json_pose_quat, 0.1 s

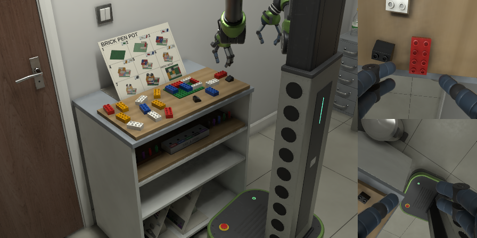R 286 -396 205, 0 0 -100, -87 -50 0, 46, tips 0 -32 145, 12 31 147, -12 31 147. L 460 -254 96, -3 1 -100, 99 -14 -3, 53, tips 0 35 146, 12 -34 147, -12 -35 147. Base. Camera -683 1331 930, 58 -63 -51, -75 -66 -3
{"right": {"position": [0.286, -0.396, 0.205], "rotation": [0.000, 0.866, -0.500, -0.002], "gripper": 0.046, "thumb": [0.000, -0.032, 0.145], "index": [0.012, 0.031, 0.147], "middle": [-0.012, 0.031, 0.147]}, "left": {"position": [0.460, -0.254, 0.096], "rotation": [0.014, -0.754, -0.657, 0.009], "gripper": 0.053, "thumb": [0.000, 0.035, 0.146], "index": [0.012, -0.034, 0.147], "middle": [-0.012, -0.035, 0.147]}, "base": [0.000, 0.000, 0.000]}

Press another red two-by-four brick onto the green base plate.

{"right": {"index": [0.012, 0.032, 0.146], "middle": [-0.012, 0.032, 0.146]}, "left": {"position": [0.460, -0.253, 0.096], "rotation": [0.013, -0.754, -0.657, 0.010], "index": [0.012, -0.035, 0.147]}}
